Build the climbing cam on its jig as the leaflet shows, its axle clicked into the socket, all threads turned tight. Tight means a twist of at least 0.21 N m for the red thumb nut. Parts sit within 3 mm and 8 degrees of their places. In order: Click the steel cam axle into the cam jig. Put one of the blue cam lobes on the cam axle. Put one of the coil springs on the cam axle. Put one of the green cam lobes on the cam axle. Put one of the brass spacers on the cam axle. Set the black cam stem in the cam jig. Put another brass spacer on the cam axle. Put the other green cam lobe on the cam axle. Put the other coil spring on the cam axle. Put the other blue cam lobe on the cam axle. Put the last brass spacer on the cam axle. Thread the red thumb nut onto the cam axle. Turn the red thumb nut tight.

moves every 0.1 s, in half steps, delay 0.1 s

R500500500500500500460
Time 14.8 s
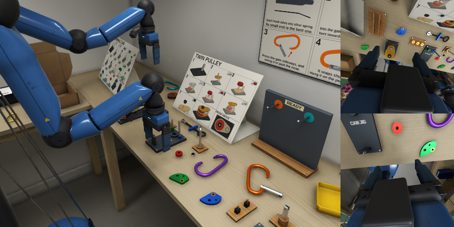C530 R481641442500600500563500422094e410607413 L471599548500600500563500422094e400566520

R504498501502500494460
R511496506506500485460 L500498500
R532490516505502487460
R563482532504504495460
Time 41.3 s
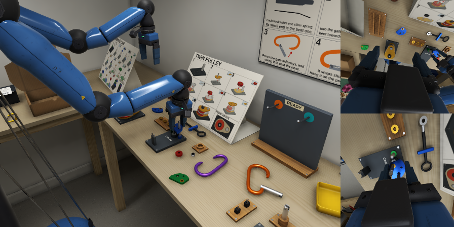C530 R499651482490598518589501546041e436595431 L471599548500600500563500422094e400566520

R500524500
R500510500
hold
hold
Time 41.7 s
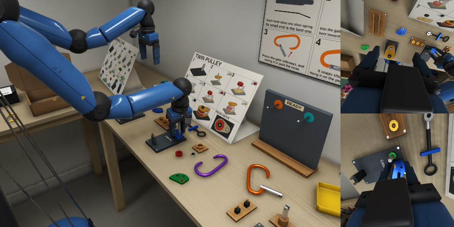C530 R499657482490598519589500546041e436595431 L471599548500600500563500422094e400566520

R500500500500500500510
hold
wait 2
R500496500
R500484500
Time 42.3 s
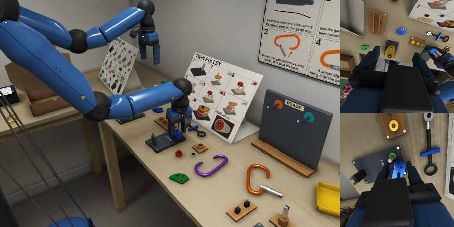C530 R499657482490598518589500546051e436595431 L471599548500600500563500422094e400566520

R498466499
R498444499
R500424500
R500410500
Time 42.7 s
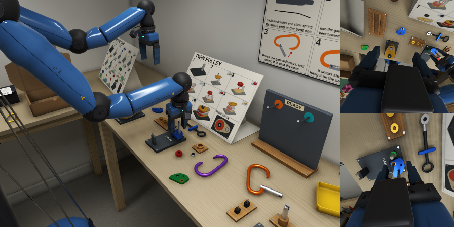C530 R499650482490598519589500546051e435596431 L471599548500600500563500422094e400566520

R495408502500500500500
R477418515500500494500
R455434530499500487500
R435450542498502482500
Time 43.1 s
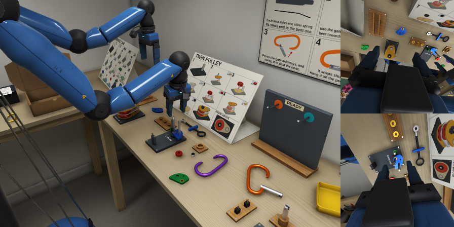C530 R497631483493598519589497546051e435595432 L471599548500600500563500422094e400566520

R427460548499502478500
R428468546499502478500
R436472540500502483500
R453478529500500487500
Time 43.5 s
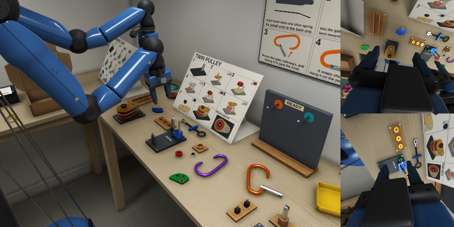C530 R484622492507598518588486545051e424599434 L471599548500600500563500422094e400566520

R472486519501500492500
R486494510
hold
R500500500500500500500
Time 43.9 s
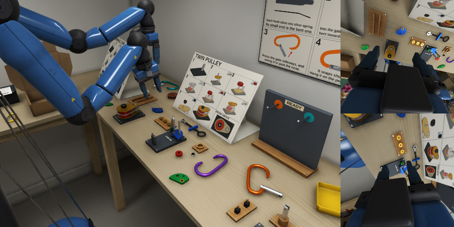C530 R475618498516597518587478544051e420600435 L471599548500600500563500422094e400566520

hold
hold
B500497501
B501490503
B501483505
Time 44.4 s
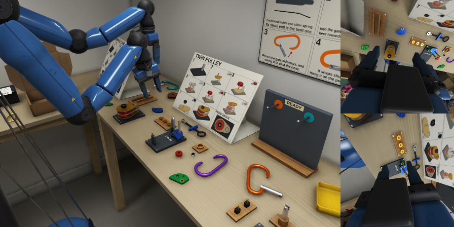C530 R475618498516597518587478544051e420600435 L471599548500600500563500422094e400566520

B502476507
B502470508
B503463510
B503458512
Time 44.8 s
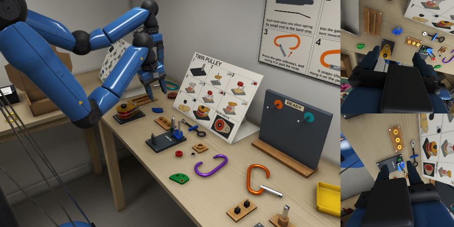C530 R482618492516597518586478546051e427600429 L476599542500600500564500424094e405566514

B504453514
B505449515
B505445516
B505442516
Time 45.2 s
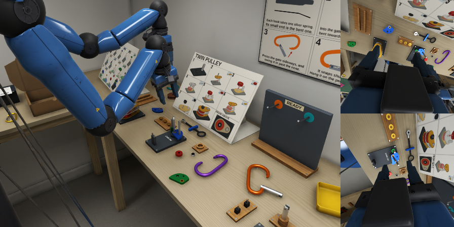C530 R494618483515597519584477550051e442600417 L486599532500600500568500426094e417566501

R501500498 B505439517
B506438518
B506436519
B506436518
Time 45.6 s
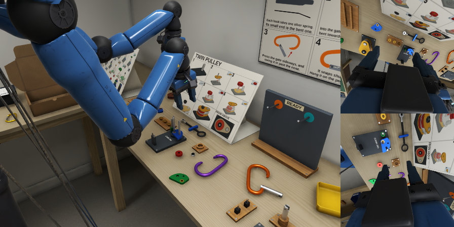C530 R509618472514597520581478554051e461600403 L499599521500600500571500430094e432566486

B505436518
B505438518
B505440518
B505443516
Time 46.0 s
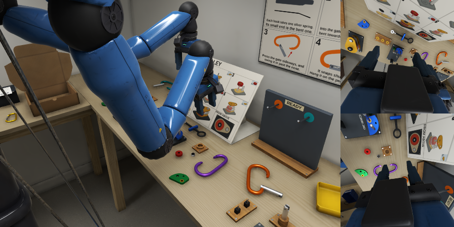C530 R529618460512597521578478559051e483600389 L515599508500600500575500434094e449566470

B505446515
B504450514
B504455513
B503460512
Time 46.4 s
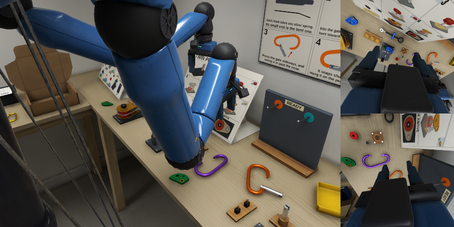C530 R544618451511597521575478562051e502600379 L529599499500600500578500438094e464566458

B503466510
B502472508
B502479506
B501485504
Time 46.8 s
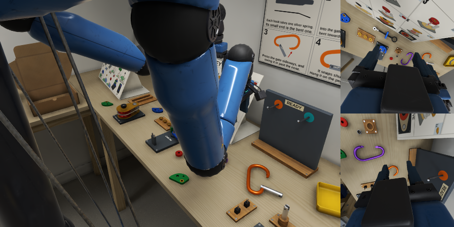C530 R553618447511597522573478564051e514600372 L537599494500600500580500440094e474566450

B500492502
hold
hold
hold
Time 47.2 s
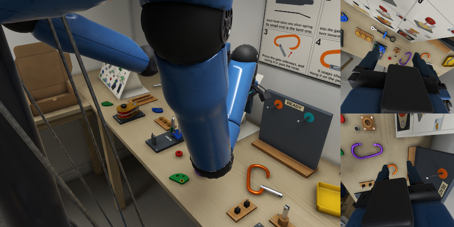C530 R555618446511597522573478565051e518600371 L538599493500600500580500441094e477566448

R500510500e500510500 L500510500e500510500
R501528498e500528500 L501528498e500528500
R501540498e500540500 L501540498e500540500
R502542501e500542500 L503542500e500542500
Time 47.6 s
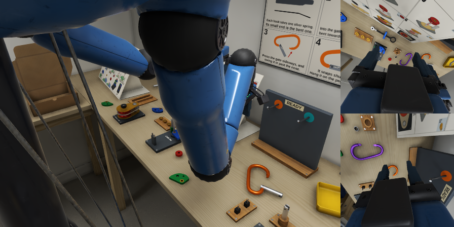C530 R555622446511597521573478565051e517603370 L538603493500600500580500441094e476568448

R500536500e502540501 L500536500e502538501
R498522499e502528501 L497522500e502526501
hold
hold
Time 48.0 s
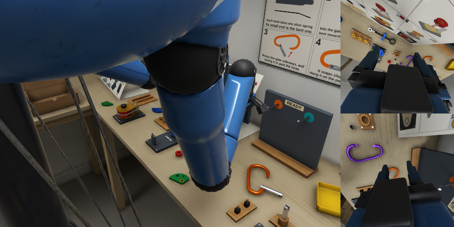C530 R555629446511597521573478565051e518611371 L538610493500600500580500441094e477577448

hold
hold
hold
R508502489500510503476 L495502504506500492500
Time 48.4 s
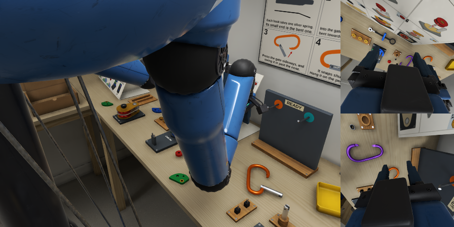C530 R555629446511597522573478565051e517611371 L538610493500600500580500441094e477576448

R518504471502522504500 L487504508512500484500
R529508449507536505500 L468508514517500480500
R537510433512548504500 L449512523519500479500
R543510425514554505500 L430518534515500486500
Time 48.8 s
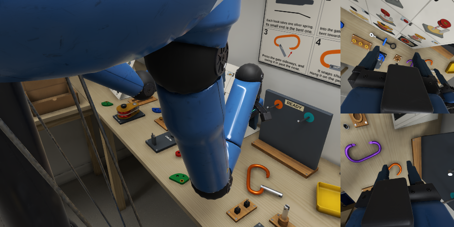C530 R559630440512597522583478552051e517613366 L535611495510599508580496440094e471585446

R547510423511558505500 L416522543508500496500
R550512423507560507500 L412524548504500501500
R550514423505560511500 L412526548503498502500
R548514421505560511500 L413526547502498504500
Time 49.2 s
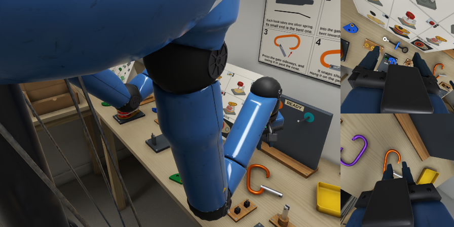C530 R570633420518596524598481504027e515616355 L515616505516597516580496440094e458596445

R548512419505560511500 L412522545504500505500
R549512417506560509500 L412522545503500507500
R549512420506560509500 L412522545500500507500
R551512424502560511500 L412522545497500508500
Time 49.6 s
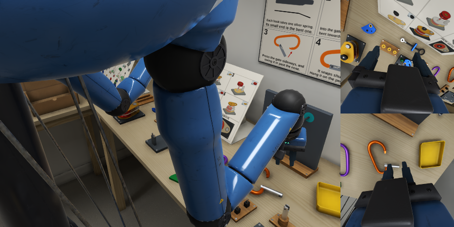C530 R580636405520596520592489464027e514617348 L498621515513598518580500440094e448600447

R557512430501558513500 L411524547494498508500
R571512447500554514500 L412526548491498509500
R586510468497548515500 L415522548489500509500
R594506502498532510500 L420520544489500509500
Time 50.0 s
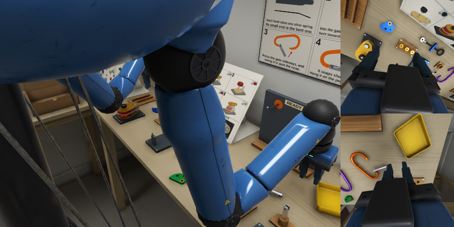C530 R595639389516598512565499424027e519616348 L476627526507599512580502441094e440600452

R596502534499518504500 L426520539487500508500
R594500551 L449514528487500508500
R589498561 L470506515488500506500
R588496562 L487500505492500504500
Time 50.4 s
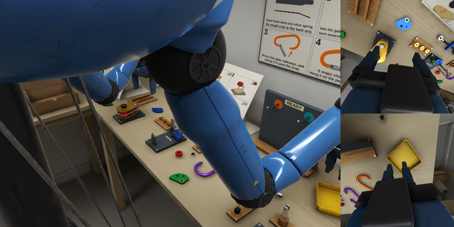C530 R616639396514599510555500416027e538609356 L462630534501600502580501440094e436595460

R588496562
R588498562
R583502563 L501500498
R549514566
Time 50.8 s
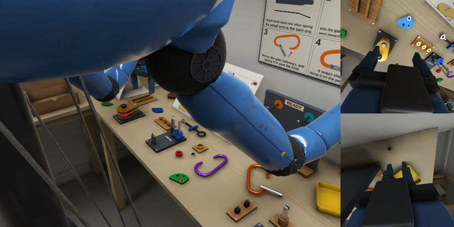C530 R636639409514599509555500416027e555596366 L461630534500600500580500440094e436594462

R511528564
R496546541
R497554515
R498550506
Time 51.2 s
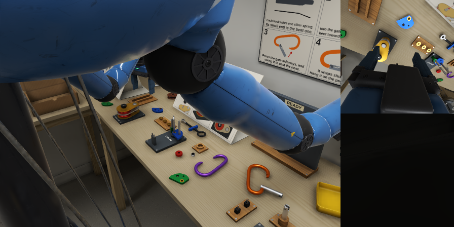C530 R639647419514598510555500416027e562587373 L461630534500600500580500440094e436594462

R500528503
R500514500
R500510500
hold
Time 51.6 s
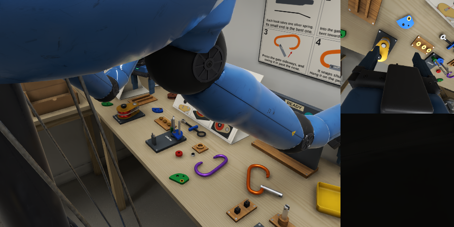C530 R639653419514598510556500417027e562586373 L461630534500600500580500440094e436594462

hold
hold
hold
hold
R500514500
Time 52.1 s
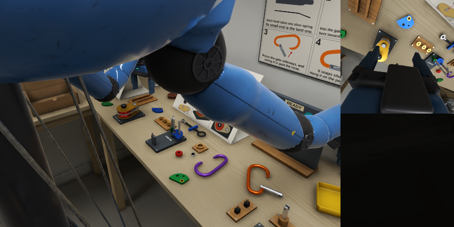C530 R639653419515598510556500417027e562586373 L461630534500600500580500440094e436594462

R502528501
R500538500
R502536501
R502532501
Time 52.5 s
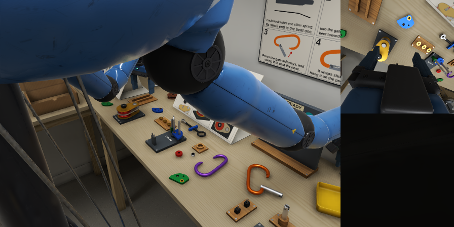C530 R639658419515598510556500417027e563585374 L461630534500600500580500440094e436594462

R502516501
R500514500
R500506500498500503481
hold
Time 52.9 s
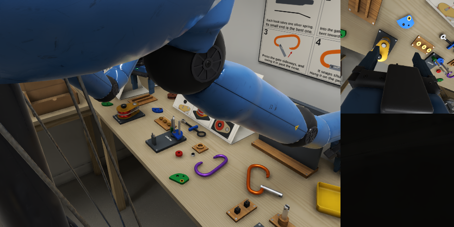C530 R639662419515598510556500417027e564583375 L461630534500600500580500440094e436594462

hold
hold
hold
hold
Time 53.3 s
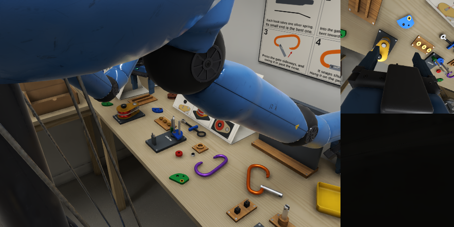C530 R639663419515598510556500417014e564583375 L461630534500600500580500440094e436594462

R500498500
R500486500
R502468501
R503438502
R503410502
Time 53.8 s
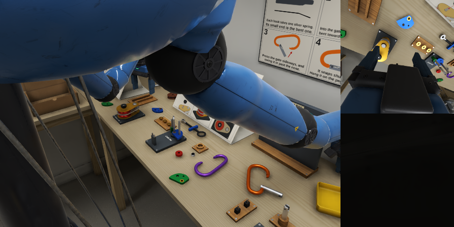C530 R639661419514599510556500417014e563584374 L461630534500600500580500440094e436594462

R503394502
R502394497
R504418473
R498446447
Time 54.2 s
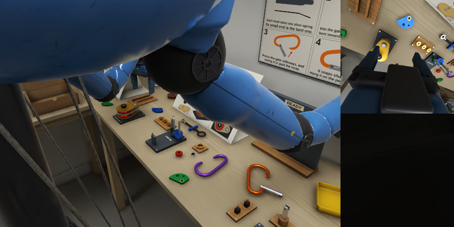C530 R639640419515598510556500417014e562586373 L461630534500600500580500440094e436594462

R465474436
R427490436
R406498439500502500500
R403498444
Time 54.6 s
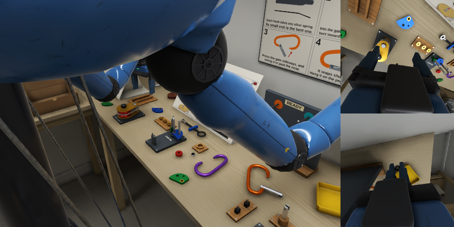C530 R633633407514598510556500417014e555596366 L462630534500600500580500440094e436594462

R398500460500508500500
R396502481501514498500
R398502506505520496500
R400500530510526492500
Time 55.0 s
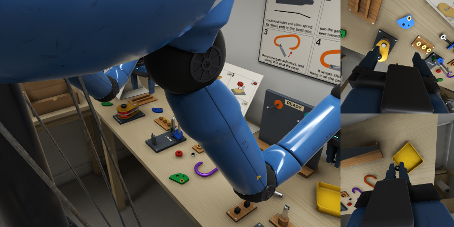C530 R614633399516598510552500414014e537609358 L461630534500600500580500440094e436594462

R404500550511530495500
R410500559510532500500
R413498564512532501500
R414500567510530502500
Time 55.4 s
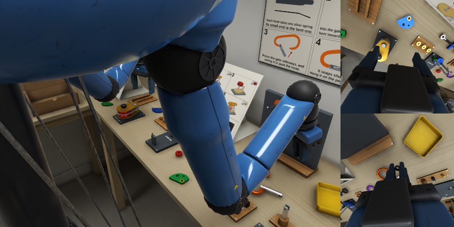C530 R593633407523597512533504406014e523614356 L461630534500600500580500440094e436594462

R414500567512530504500
R415500565514532505500
R415498565515532506500
R413500564514530508500
